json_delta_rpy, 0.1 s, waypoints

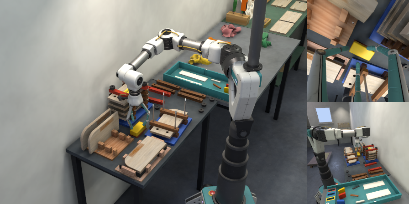R 532 -170 73, -1 0 -100, -63 -78 1, 67, tips 0 -40 199, 34 20 199, -35 20 199. Base. Camera 597 1584 1437, -7 -82 -57, -100 9 0

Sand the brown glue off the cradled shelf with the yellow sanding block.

{"arm": {"position": {"x": -0.2, "y": -1.5, "z": -3.1}, "rotation": {"roll": 0.0, "pitch": -0.4, "yaw": 1.3}, "grip": 0.39, "thumb": {"thumb_x": 0.0, "thumb_y": -0.2, "thumb_z": 0.0}, "index": {"index_x": 0.3, "index_y": 0.1, "index_z": 0.0}, "middle": {"middle_x": -0.3, "middle_y": 0.1, "middle_z": 0.0}}, "base": {"forward": -0.2, "left": -0.3, "turn_left": 0.0}}
